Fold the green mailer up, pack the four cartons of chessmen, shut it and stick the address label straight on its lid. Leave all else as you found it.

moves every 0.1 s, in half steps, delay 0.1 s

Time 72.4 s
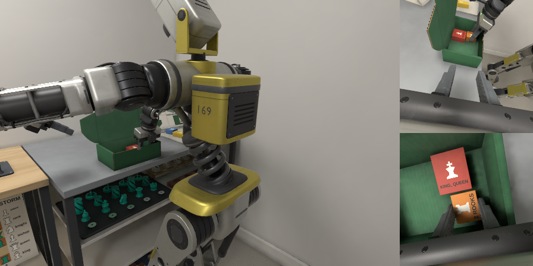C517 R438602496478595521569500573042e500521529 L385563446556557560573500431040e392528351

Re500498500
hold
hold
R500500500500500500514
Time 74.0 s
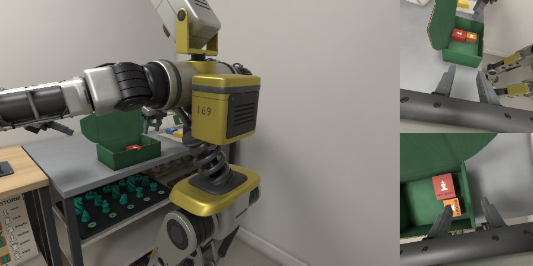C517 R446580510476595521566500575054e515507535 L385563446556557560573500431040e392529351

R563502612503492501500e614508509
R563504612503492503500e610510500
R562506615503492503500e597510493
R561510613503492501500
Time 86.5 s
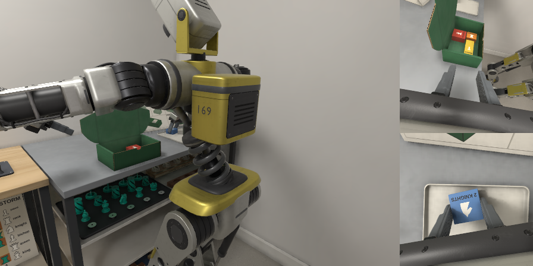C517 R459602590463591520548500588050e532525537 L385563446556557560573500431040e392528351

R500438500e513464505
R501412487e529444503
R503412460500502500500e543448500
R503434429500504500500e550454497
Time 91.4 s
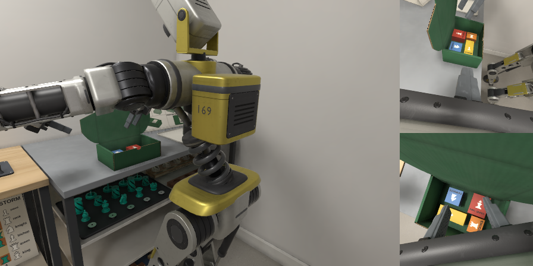C517 R424570501450586502514507599061e510507533 L385563446556557560573500431000e392528351

R553466541496438512500 L482448546490500506500
R552468542497440510500e589530511 L481440553488502507500
R552468542497438510500e574554506 L482442555488502507500
R553468541498436512500e555558501 L482442557488500507500
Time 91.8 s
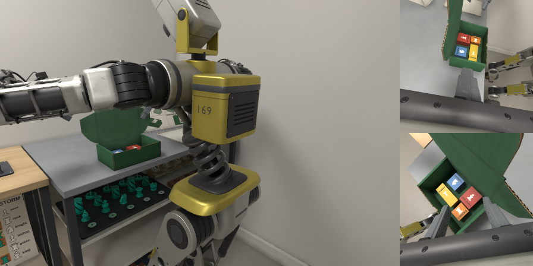C517 R436562510448582476469508595061e533508537 L382552456554564554572498431000e388527361

R536462557498436512500e518538501 L486446571486500508500
R511454573498438512500 L493450589487500510500
R468466569497458508500 L504464604489500509500
R430490550499482503500 L515480611490500508500
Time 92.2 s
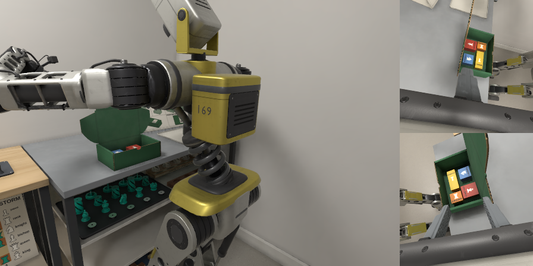C517 R441554524457577453431505572061e538516538 L379541472550572548572495431000e384521381

R427526511 L533494607495500509500
R445554477 L552504600499500509500
R460568460503500501500 L569510590503500507500
R463566457 L577512583505500507500
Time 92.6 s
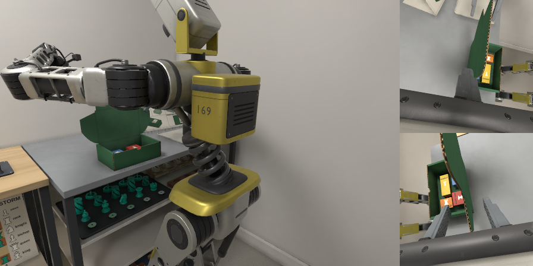C517 R428560524459577450428506569061e522519537 L388539495546577545572497431000e387516403

R474546469 L554512553
R490518487 L524504521
L503500501502498499500
hold
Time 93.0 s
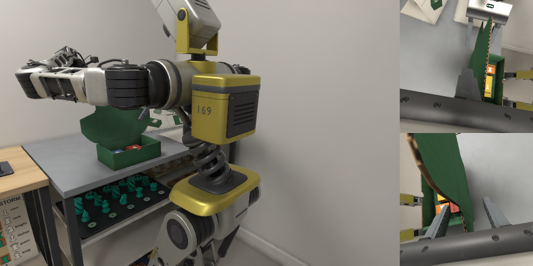C517 R424568519459577451427505569061e518523536 L398541504544577546572500431000e390516411

R500502500500500500460
R500502500500500500460
R500500500500500500460
R500500500500500500478
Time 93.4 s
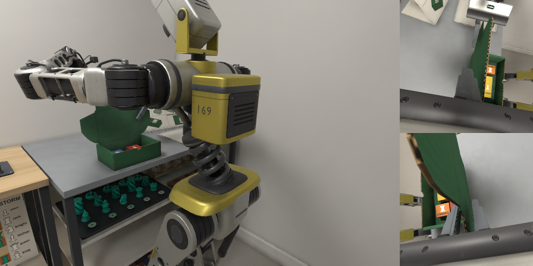C517 R424568519458577451427505569010e518523536 L397541504544577547573500431000e389517410

hold
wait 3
L502500499
L514496488
L530492473
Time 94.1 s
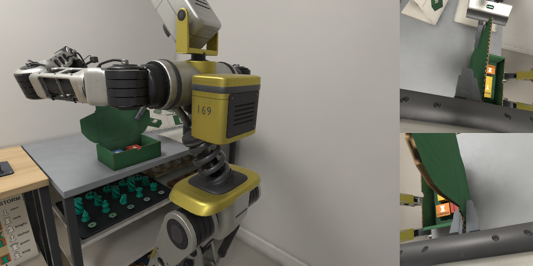C517 R424568519459577451427505569003e518523536 L398541504544577547572500431000e389517410

L537496463
L539504463
L538518465e489508457
L535532469
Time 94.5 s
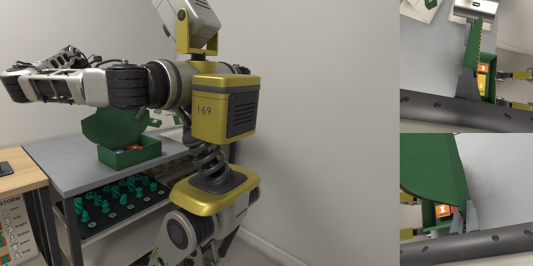C517 R424568519459577451426503567003e518523536 L405540496544576548573501432000e387518402

L531546470
L525556472
L520562479
L513562484
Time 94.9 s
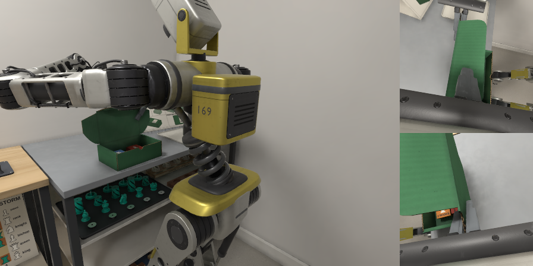C517 R424568519459577451426503567003e518523536 L411548491544576548573501432000e385521395

R498500505 L500560496
L489560509
L486546512
hold
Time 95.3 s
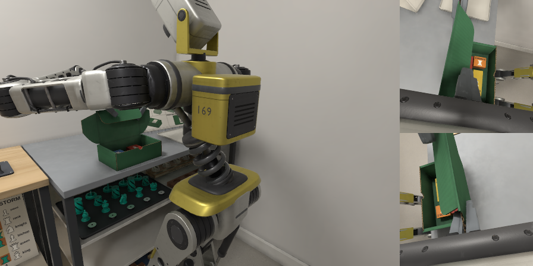C517 R424568519459577451427504568003e518523535 L411559491544576547573500431000e385526393

hold
L497504499
L483482479497500499500
L463454452495500498500
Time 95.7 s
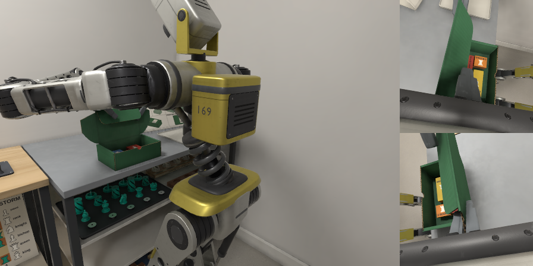C517 R424568519459577451427505568003e518523536 L411559491545576547572500431000e386527394

L446440438496500495500
L441444436498500494500
L428468445501500493500
L415494455503500492500
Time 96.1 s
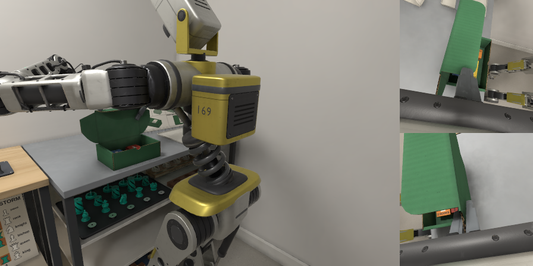C517 R424568519458576451428505569003e518523536 L399548478547576545572496431000e384523385

L405514463506500493500
L406516467508500493500
L437514478
L475506491
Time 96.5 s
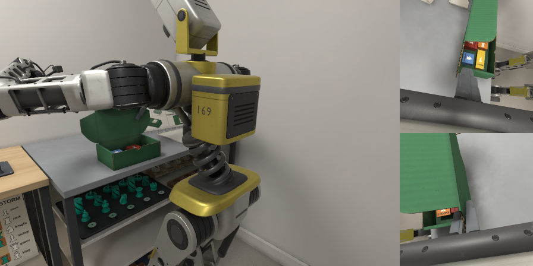C517 R424568519458576451428505569003e518523536 L380550470551570549572495431000e384524380

hold
hold
hold
L475502528514500507540
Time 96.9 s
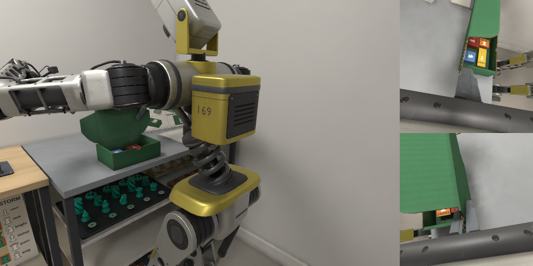C517 R424568519458576451428505569003e518523536 L379550470551571549572495431000e384525381

L449506555528502515540e501502539
L439508568530502516540
L446510563530500516526
L478536546
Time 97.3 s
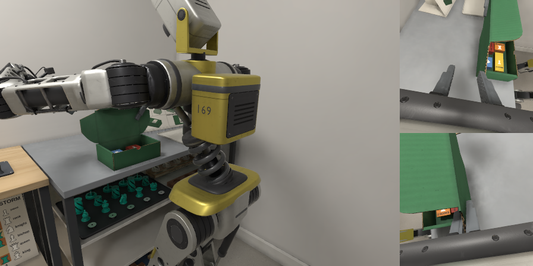C517 R424568519458576451427505569003e518523536 L369551481546565560571514431058e385525388

L511564526503500501500
L528578516496500495500
L533576512495500493500
L541554494492500490500
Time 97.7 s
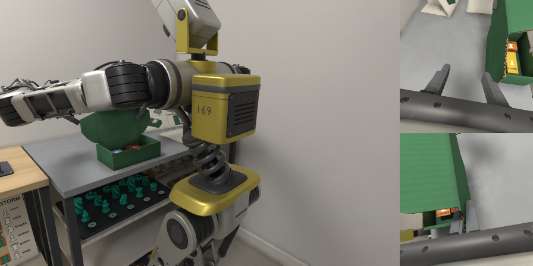C517 R424568519458576451428505569003e518523536 L371565487546563562571516431060e386531393

L547528477486500486500
L552508468482500483500
L556502473484500483500
L558498489488500487500
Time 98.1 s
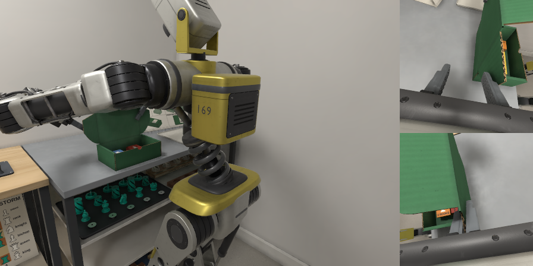C517 R424568519459576450426505568003e518523535 L381570482552564556572502431060e387535389

L563496507
L563496522
L554498532
L539498547
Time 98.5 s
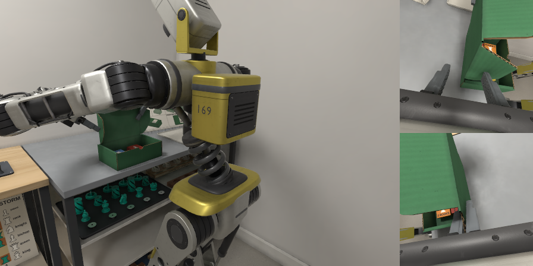C517 R424568519460576450426505567003e518523535 L393570483554565553572497431060e386535386

L525498555
R499500498500502500500 L509500537
hold
hold
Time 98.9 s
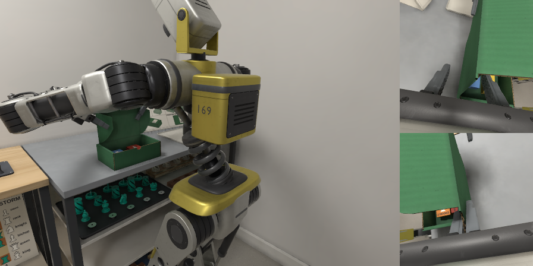C517 R424568519458577451428505569003e518523536 L397570492555564553572496430060e387536393

R499500498
L501500502500500500460
L508500503500500500460
L510500504500498500460
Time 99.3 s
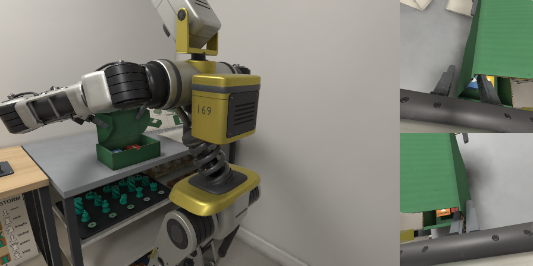C517 R424568519458577451428505569003e518523536 L398570492555564553572496430027e387536393

L508500503500498500480
hold
hold
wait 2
R499500498499500498540
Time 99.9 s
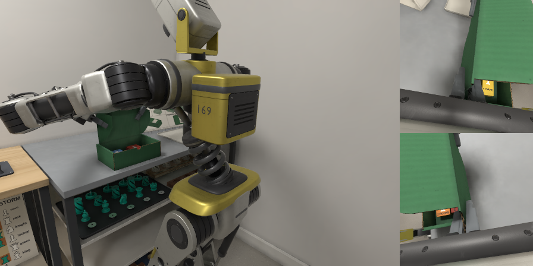C517 R424568519458577451428504569003e518523536 L399570492555564553571496430008e387536393

R499500498499500498540
R500500500500500500539
hold
hold
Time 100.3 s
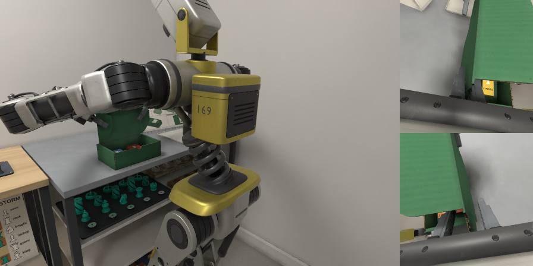C517 R424568519459577451427505569043e518523536 L399570492555564553572496431007e387536393

hold
R510482513
R530448535499502503500
R544424553498502505500
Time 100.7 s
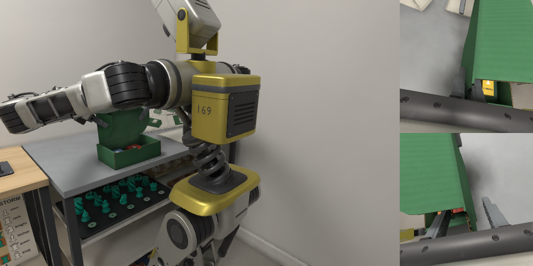C517 R425567520459577451427505568060e519523536 L399570492555564554572496431007e387536393

R548418558498500505500
R531438565501498513500
R502468575505498524500
R479496580507498532500e495510498
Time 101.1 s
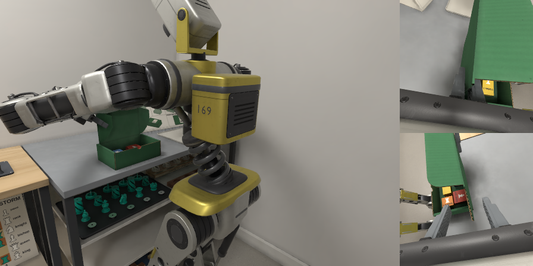C517 R433551532454574451428501569060e527518537 L399570492555564554572496431007e387536393

R467508578508498536500
R470526553507498527500
R478554509500500511500
R484574476497502499500
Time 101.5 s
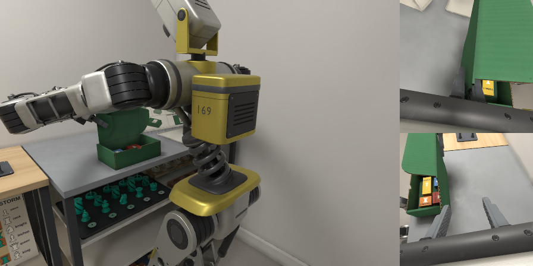C517 R428553548439564453428481567060e524522537 L399570492555564554572496431007e387536393

R486580467496500495500
R498566464493500492500
R517540458488500487500
R530516453484500483500
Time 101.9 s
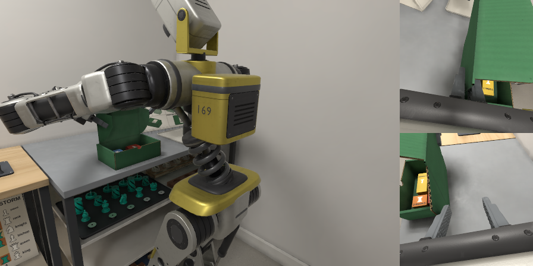C517 R425567543440563451428484568060e522529536 L399570492555564554572496431007e387536393

R532506446483500481500
R521502440487500484500
R506498435493500492500
R489496437495500498500
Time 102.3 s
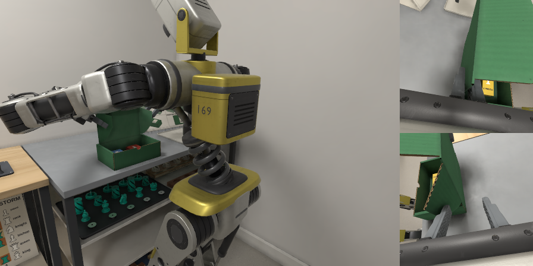C517 R431570531448565444428501569059e527529536 L399570492556564553571496430007e387536393

R478498442 L499500503500496500500
R466500453 L499500503
R451500466
R456500481
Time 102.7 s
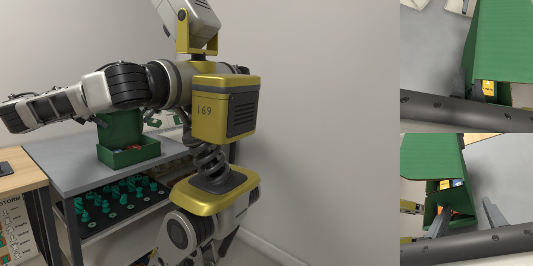C517 R427570519449564443428503569059e526529536 L399570492555564553571496430007e387536393

R476500495
hold
hold
hold
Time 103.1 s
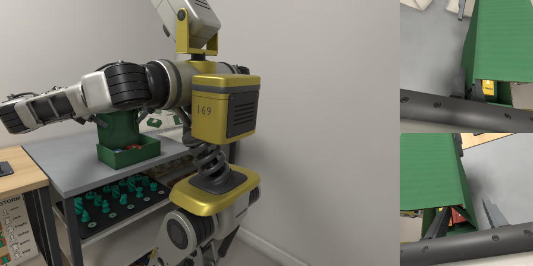C517 R422570517449564443427504569060e520530535 L399570492555564554572496431007e387536393

R498500494500500500460e496492502
R497500488500500500460
R496498491500500500460
R498500494500500500490
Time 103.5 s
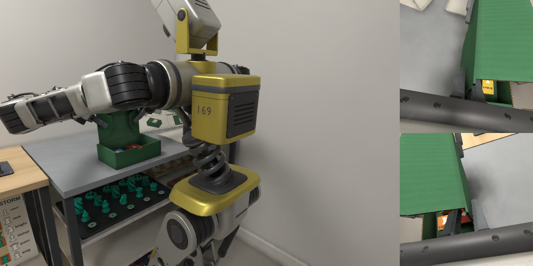C517 R421570516449564443427504569019e520529535 L399570492555564553572496430007e387536393

R499500498500500500495
R497500499
hold
hold
hold
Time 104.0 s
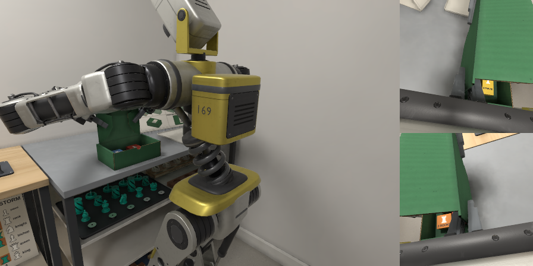C517 R421570515450564442427504568007e520529535 L399570492555564553571496430007e387536393

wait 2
R499500498500504500540 L499500503500498500540
R499500498500504500540 L499500503500498500540
R497500499500502500540 L502500504500496500540
R499500503502502499522 L501500502500498500523
hold
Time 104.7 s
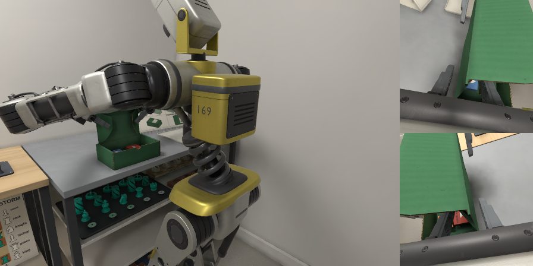C517 R421570515449564443427504569047e520529535 L399570492555564553571496430047e387536393

R500500500500500500500
R513500501 L499500487
R536500505501500502500 L499498466503498501500
R556494520 L486494445503498503500
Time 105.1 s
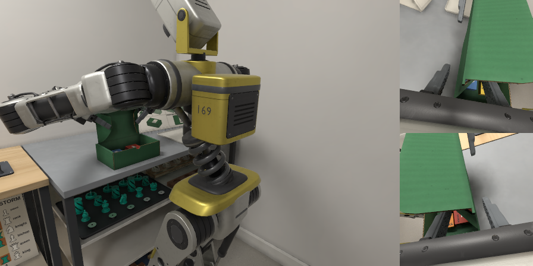C517 R422570515449565443427504569060e521528535 L399570491555564553572496430061e387536392

R565486543501500502500 L465490435e493486440
R557476565504500498500 L457486431496490502500
R540468581508500493500 L472484432491472499500
R508462579515500494500 L497488434485454500500
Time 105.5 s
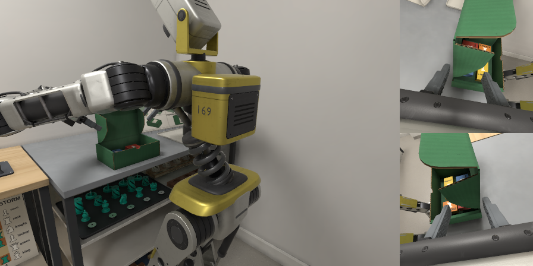C517 R434567524448565444428502569060e533527537 L393568478552565556574498433061e386534379

R473466565521500498500 L521496440481440501500
R448472552525500503500 L536496444479434502500
R436478533526500505500 L540498445480434499500
R430482520524500505500 L542498448480436499500
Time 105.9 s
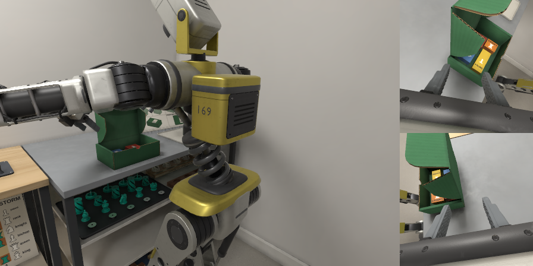C517 R431560539449573454428494569060e526522537 L396566465526573563595493469061e388527359

R432486498518502501500 L549508461483438501500
R441492466510502492500 L560522482488440503500
R447496444503502486500e441474483 L568532498491444504500
R444498432499502483500 L577542520498448505500
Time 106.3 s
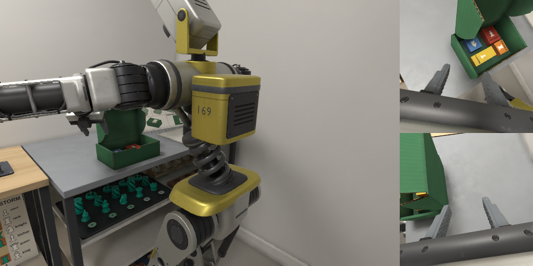C517 R417557538450578463428485568060e513518535 L407568457497581559599493515061e389525355

R438498424499502481500 L588552540502450506500
R436498418500500478500 L593556548505454507500
R440496423501502480500 L594556550504454509500e544594687
R462496449501502487500 L597556547503454507500e567560689
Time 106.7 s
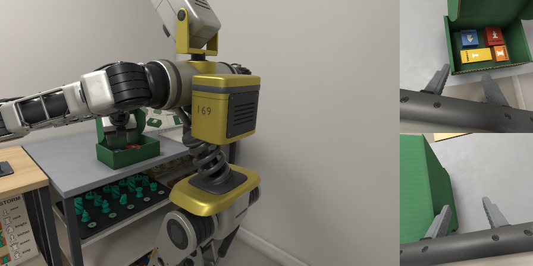C517 R404556522461585463427496568060e496513527 L425579463473580553587497549061e388541384

R486498482 L594554546503458507500e579524677
L562534531503472507500e557504613
Le524500542
hold
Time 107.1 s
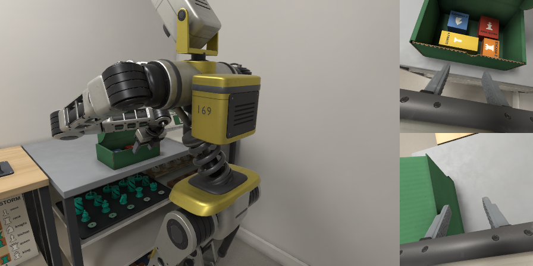C517 R399556515466587464428501569060e489512522 L442589472455577545571500571061e402549418

hold
L489508511e492484501
R504500498 L480520521e486470503
R517502482500498500500 L473524524e487466505
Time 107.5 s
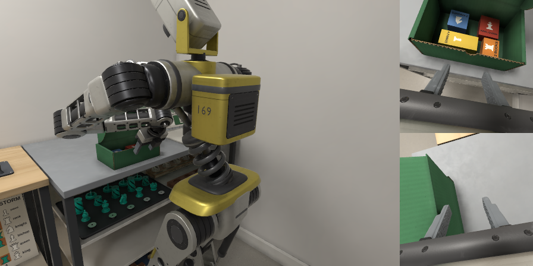C517 R399556515466587464428500569060e489512522 L442590473453576544569500572061e402547419

R533506465 L475522523500498500500e490470506
R541512457 L485512515e493480505
R543520458
R541530462
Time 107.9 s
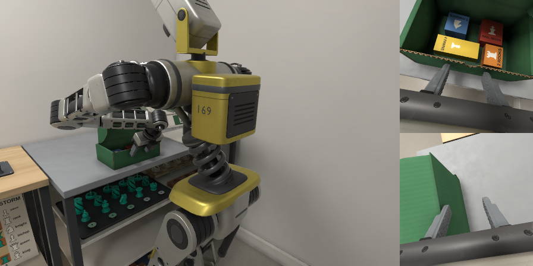C517 R405557509466587464427500569060e496512527 L437594477453576544568500573061e400541421

R534538467
R525550477
R514558488
R502564499
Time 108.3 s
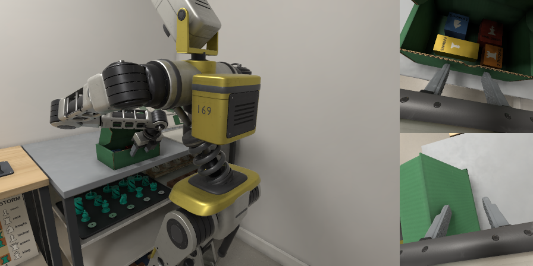C517 R412564502466587464427500569060e503514531 L437594478453576544568500573061e400541421

R490562508
R482560518
R475552523
R482534518
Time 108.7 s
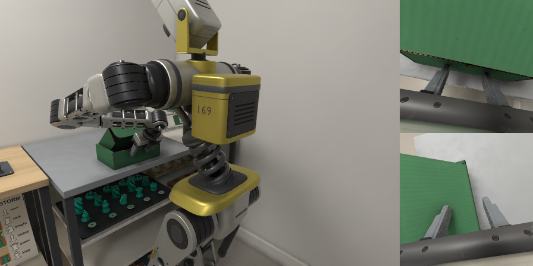C517 R411576504466587463427501568060e501521530 L437594477453576544568500573061e400541421

hold
hold
hold
hold
